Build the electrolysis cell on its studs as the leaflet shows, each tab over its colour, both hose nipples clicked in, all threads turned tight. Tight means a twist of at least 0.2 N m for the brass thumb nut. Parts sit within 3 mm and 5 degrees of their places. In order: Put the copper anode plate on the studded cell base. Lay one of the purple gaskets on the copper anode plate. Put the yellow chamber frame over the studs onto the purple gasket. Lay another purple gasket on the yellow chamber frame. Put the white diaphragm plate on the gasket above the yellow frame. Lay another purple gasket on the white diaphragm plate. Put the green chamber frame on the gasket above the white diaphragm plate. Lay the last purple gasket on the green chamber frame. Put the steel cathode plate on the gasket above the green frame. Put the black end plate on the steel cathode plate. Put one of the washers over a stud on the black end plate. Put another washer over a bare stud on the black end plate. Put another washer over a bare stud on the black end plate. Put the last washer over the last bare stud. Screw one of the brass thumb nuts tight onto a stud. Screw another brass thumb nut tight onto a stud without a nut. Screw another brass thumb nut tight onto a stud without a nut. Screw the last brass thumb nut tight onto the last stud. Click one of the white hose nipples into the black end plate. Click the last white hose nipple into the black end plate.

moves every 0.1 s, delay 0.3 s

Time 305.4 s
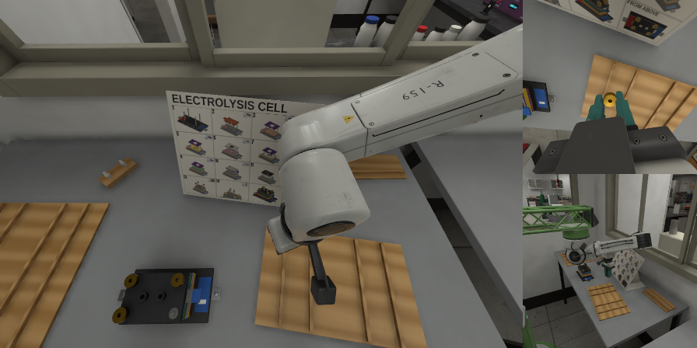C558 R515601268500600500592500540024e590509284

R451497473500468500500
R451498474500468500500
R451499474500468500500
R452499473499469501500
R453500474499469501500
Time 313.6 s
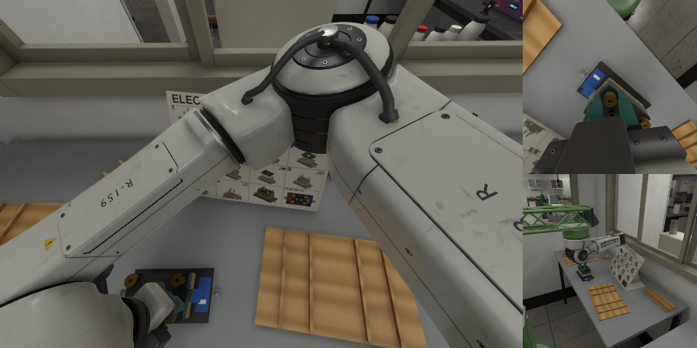C558 R458607237500600500448500415031e517528291

R500500500500442500500
R501500499500442500500
R501499500500442500500
R500499500499441500500
R500500500499441500500
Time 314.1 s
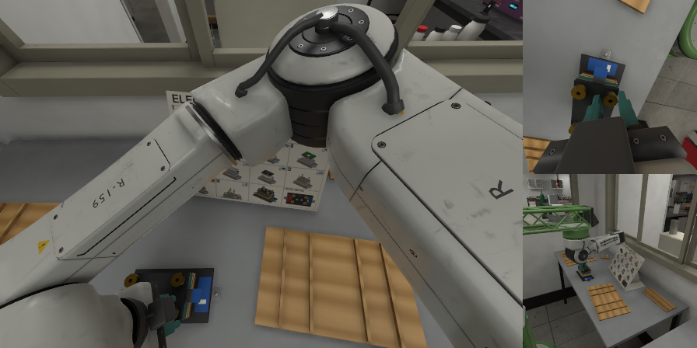C558 R458607237500600500552500414031e516525290

R500500500500442500500
R500499500500442500500
R500500500500442500500
R500500500500442500500
R500500500500442500500
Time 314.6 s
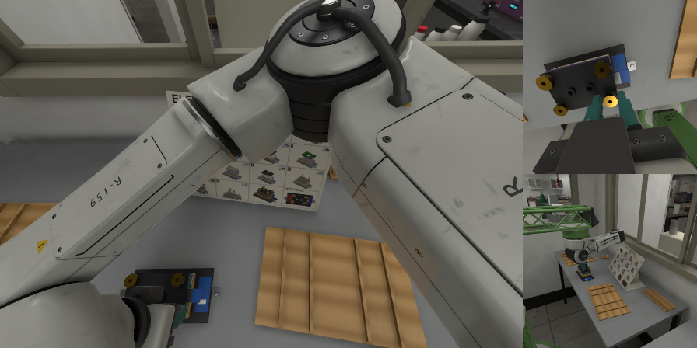C558 R458607237500600500600500507031e516522290

R500500500500441500500
R500500500500441500500
R500499499500455500500
R500499499500478500500
hold
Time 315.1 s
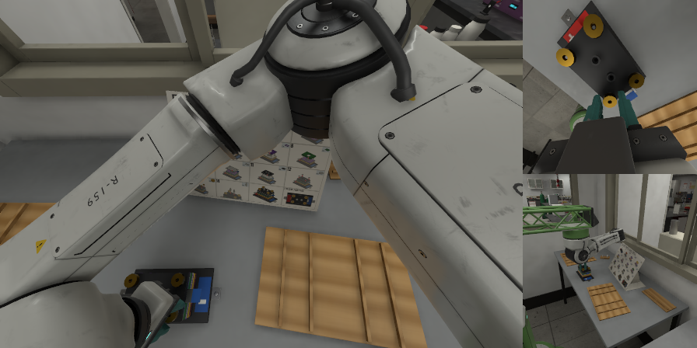C558 R458607238500600500540500592031e516521290

hold
R500500500500501500469
hold
R500500500500500500500
hold
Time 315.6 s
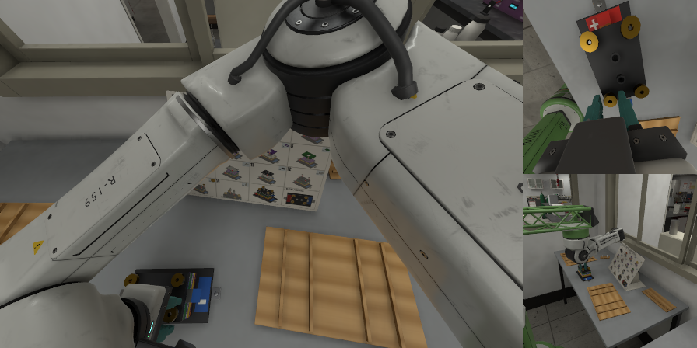C558 R458607237500600500511500599031e515520290

hold
hold
R500499500500504500500
R500499500500524500500
R500500500500546500500
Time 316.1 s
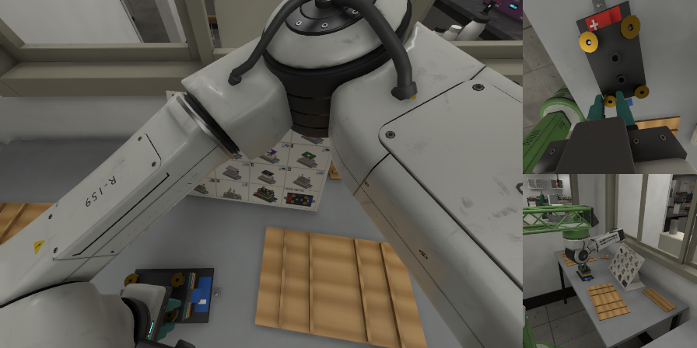C558 R458607237500600500511500599023e515520290

R500500500500556500500
R500500500500557500500
R500500500500558500500
R500500500500558500500
R500500500500558500500
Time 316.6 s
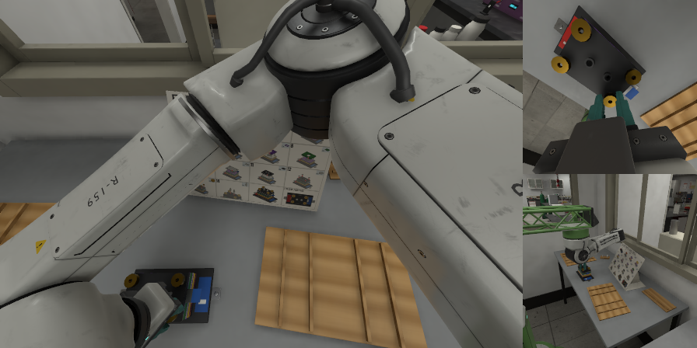C558 R458607237500600500570500571023e516521290

R500500499500558500500
R500500499500558500500
R500499499500558500500
R500500499500558500500
R500500500500558500500
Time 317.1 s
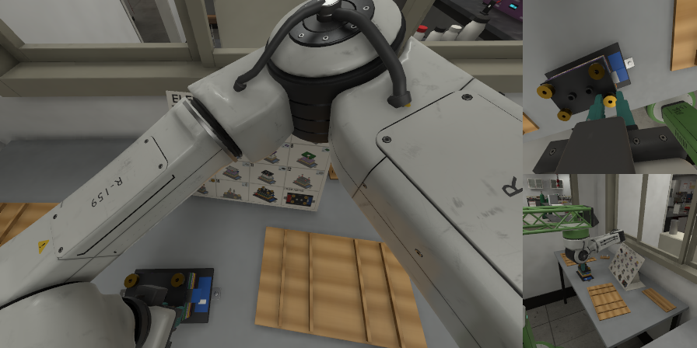C558 R458607237500600500596500471023e516523290

R499500500500558500500
R499500500500558500500
R499500500500558500500
R499500500500558500500
R499500500500558501500
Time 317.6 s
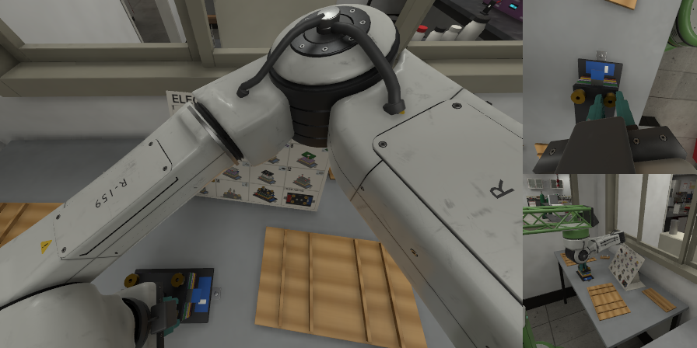C558 R458607237500600500520500402023e517525290

R499500500500558501500
R499500500500558500500
R499500500500558500500
R500500501500558500500
R500500501500558500500
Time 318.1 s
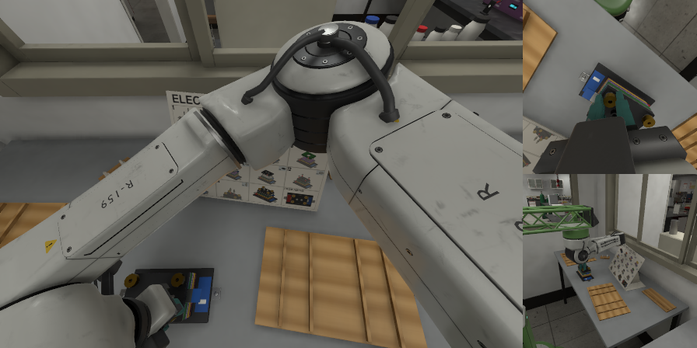C558 R458607237500600500423500437023e517527291

R500500501500558500500e504510501
R500500501500554500500
R500499501500534500500
R500499501501513500500
hold
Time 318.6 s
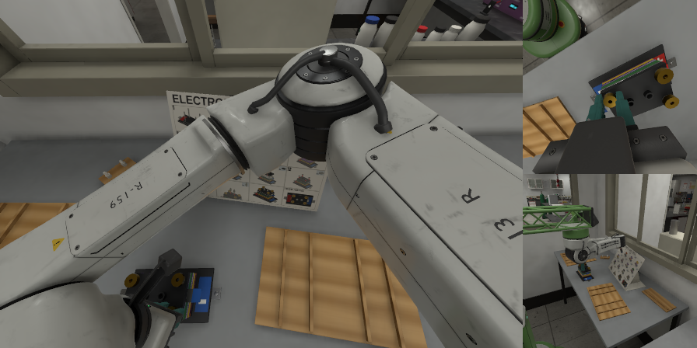C558 R458607237500600500408500538023e519531291

hold
R500499501500499500510
R500499501500499500508
hold
hold
R501500499500496500500
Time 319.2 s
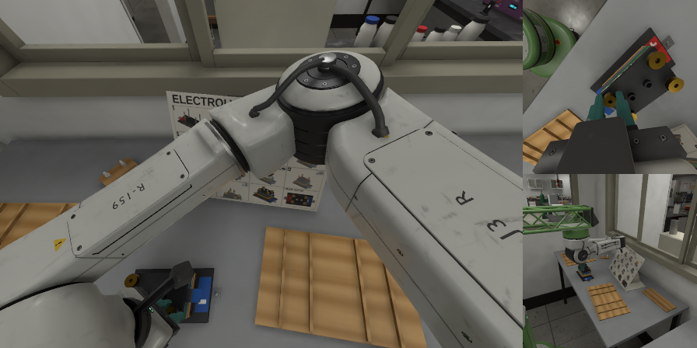C558 R458608237500600500417500556023e519533291

R501500499500476500500
R500500500500454500500
R500500500500444500500
R500500500500442500500
R500499499500441500500
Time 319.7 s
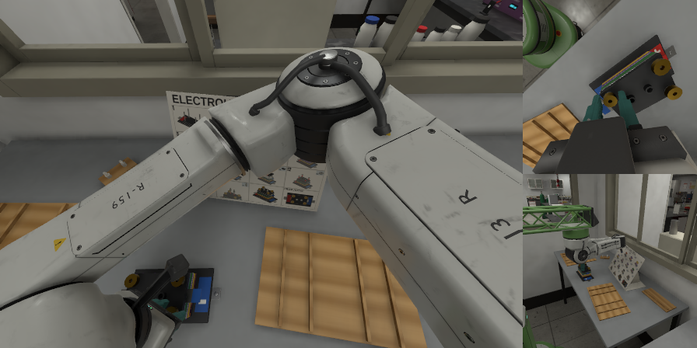C558 R458607237500600500406500535031e519532291

R500499500500441500500
R500500500500442500500
R500500500500442500500
R500500499500442500500
R500499500500442500500
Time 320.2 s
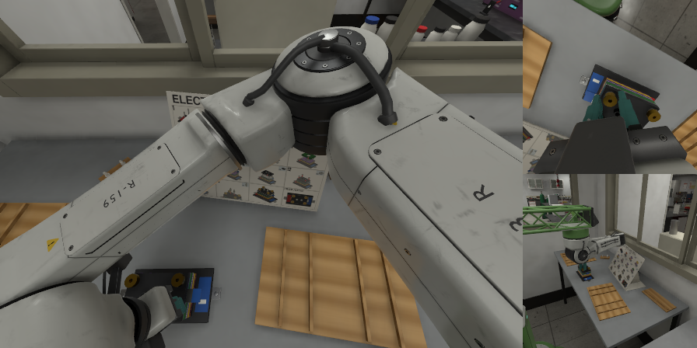C558 R458607238500600500426500433031e518528291

R500499500500441500500
R500500500500441500500
R501500500500442500500
R501500500500442500500
R500499500500442500500
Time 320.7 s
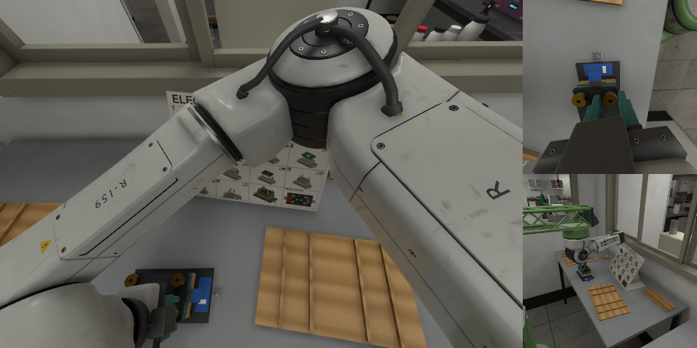C558 R458607237500600500525500403031e517525290

R500499500500442500500
R500500500500442500500
R500500499500441499500
R500500500500441499500
R500500500500442500500
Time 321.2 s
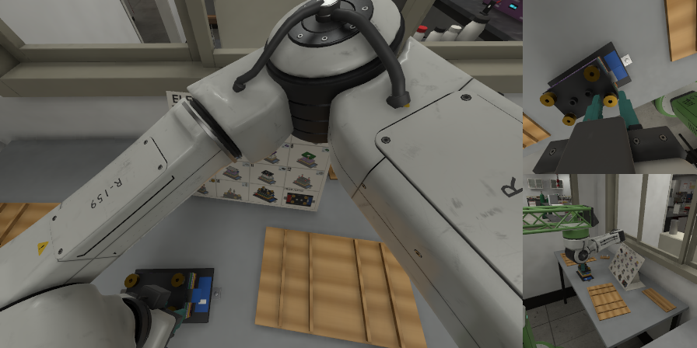C558 R458607237500600500597500477031e516523290

R500500500500442500500
R500499500500442500500
R500499500500442500500
R500500500500446500500
R500500499500466500500
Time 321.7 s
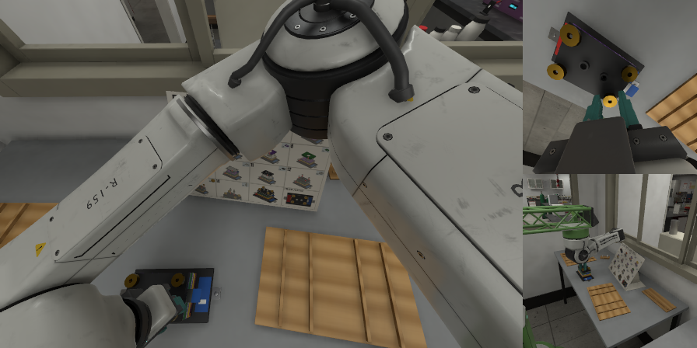C558 R458608237500600500565500576031e515521290

R500499500500487500500
R500499500
hold
hold
hold
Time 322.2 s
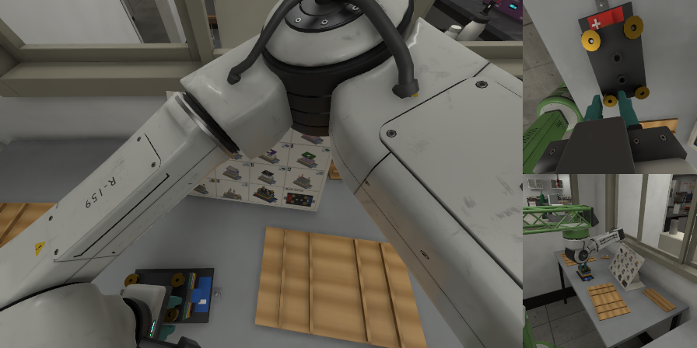C558 R458607237500600500507500600031e515520290

R500500500500500500469
hold
hold
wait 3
R500500500500513499500
R500500500500536500500
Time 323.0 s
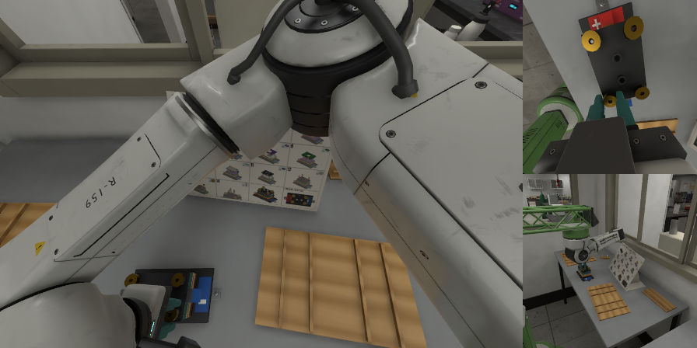C558 R458607237500600500507500600024e515520290

R500500500500552500500
R500500500500557500500
R500500500500558500500
R500500500500558500500
R500500500500558500500
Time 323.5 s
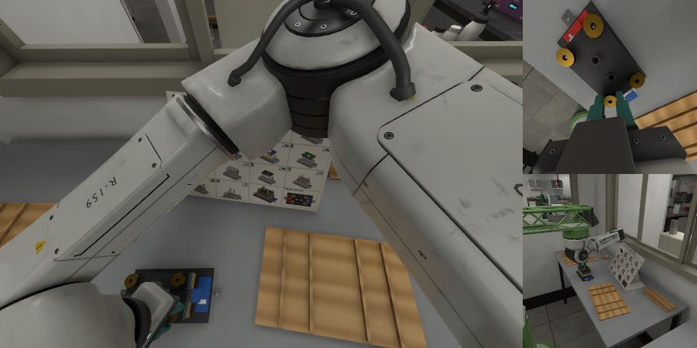C558 R458607237500600500559500581024e515521290

R500500500500558500500
R500500500500558500500
R500500500500558500500
R500500500500558500500
R500500500500558500500e502507501
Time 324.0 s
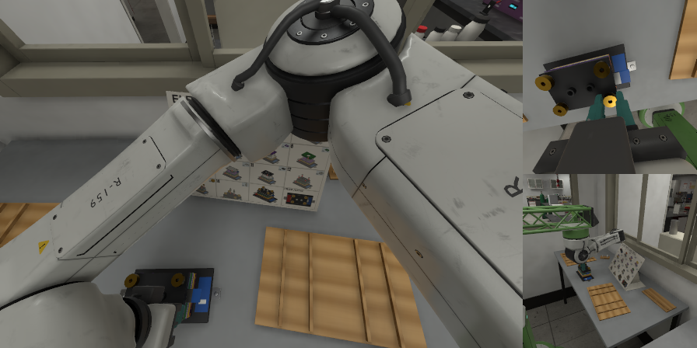C558 R458608237500600500599500485024e516522290

R500500500500558500500
R500500500500558500500
R500500500500558500500
R500500500500558500500
R500500500500558500500
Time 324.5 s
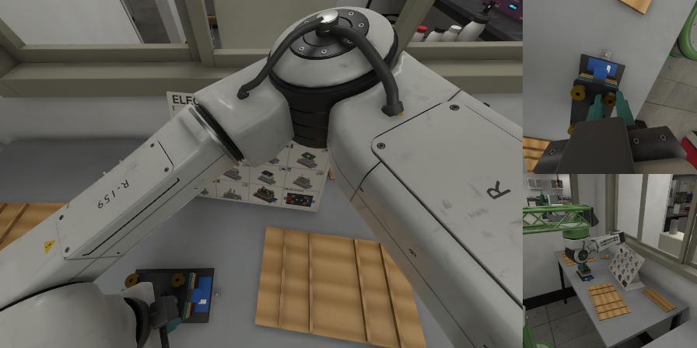C558 R458608237500600500534500406024e517525290

R499500500500558500500
R500500500500558500500
R500500500500558500500
R500500500500558500500
R500500500500558500500
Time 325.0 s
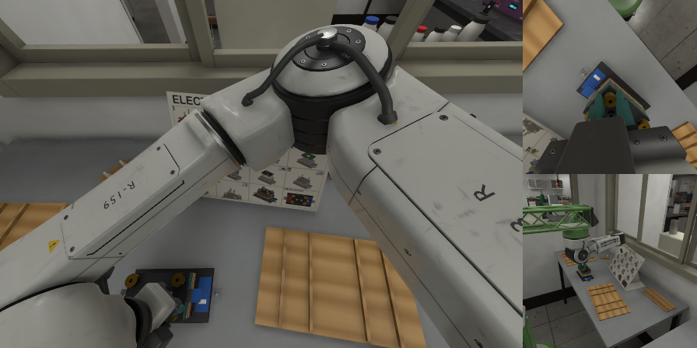C558 R458608237500600500432500426024e517528291

R500500500500558500500
R500500500500558500500
R500500500500545500500
R500500500500522500500
R500500500500506500500
